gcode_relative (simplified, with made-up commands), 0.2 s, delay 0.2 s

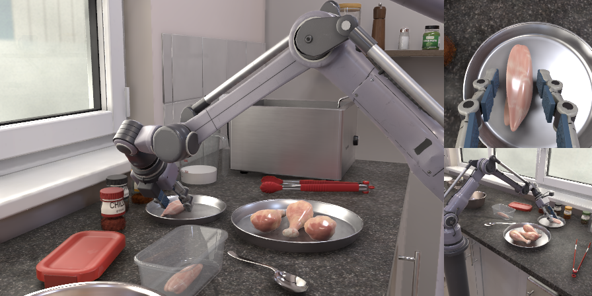R 616 -27 26, 26 -66 -71, -93 -38 0, 46. Camera -120 618 328, 67 -72 -18, -73 -68 0

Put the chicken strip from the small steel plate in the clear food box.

G91 G1 X0.0 Y0.0 Z0.0 A0.0 B0.0 C0.0 S11.8
